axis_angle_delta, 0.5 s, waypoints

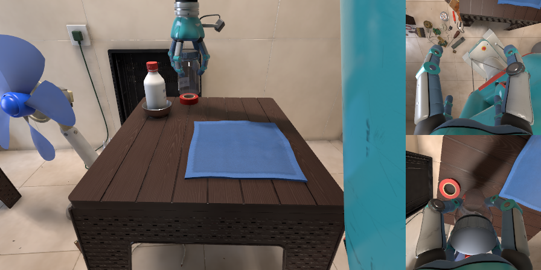R 551 -469 125, 1 0 -100, -25 97 -1, 55, tips 0 -33 123, 34 0 123, 0 35 123, -34 0 123. L 289 -23 348, 0 0 -100, 0 -100 0, 126, tips 0 73 123, 73 0 123, 0 -73 123, -73 0 123. Camera 143 -67 259, 57 -64 -52, -75 -66 0

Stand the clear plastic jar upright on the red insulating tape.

right position: 5.2 -5.4 -1.2; rotation: -0.72 0.25 -0.65 0.5; gripper: 4.1; thumb: 0.0 1.3 -0.4; index: -2.0 0.0 -0.7; middle: 0.0 -2.0 -0.6; ring: 1.9 0.0 -0.6
left position: 0.0 0.0 0.0
